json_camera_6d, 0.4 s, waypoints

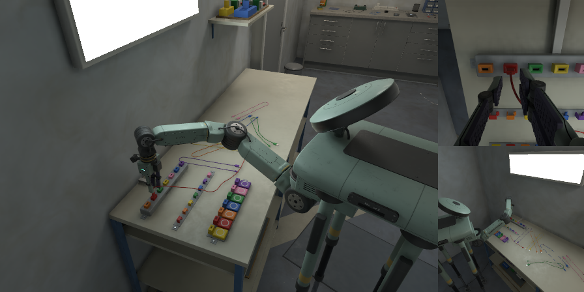R -275 169 1238, 1 82 57, 39 -53 76, 27. Base. Camera 1810, -1 -82 -57
{"arm": {"position": [-0.275, 0.169, 1.238], "rotation": [-0.923, -0.215, 0.321, 0.386, -0.529, 0.756], "gripper": 0.027}, "base": [0.000, 0.000, 0.000]}

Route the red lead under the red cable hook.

{"arm": {"position": [-0.254, 0.133, 1.202], "rotation": [-0.923, -0.215, 0.320, 0.386, -0.530, 0.755], "gripper": 0.027}, "base": [0.000, 0.000, 0.000]}
